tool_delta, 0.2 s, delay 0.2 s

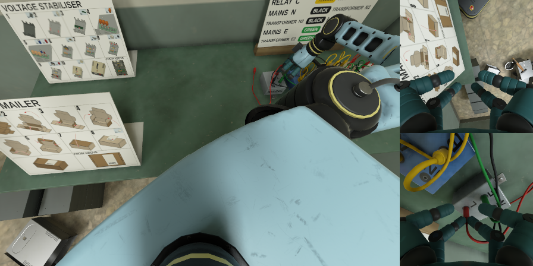R 379 521 516, -26 95 16, -56 -2 -82, 33, tips 19 -24 109, 19 25 109, -19 9 128, -19 -8 128. L -515 274 43, 0 100 0, -14 0 -99, 32, tips 19 24 109, 19 -24 109, -19 -17 131, -19 17 131. Base. Head -40 68. Camera 599, 0 92 38, 100 0 0

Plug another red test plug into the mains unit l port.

R502501512500501500499i500500500m500485493r500514493 L501499499500500500499t500500500i500500500m500501500r500499500 B500500500
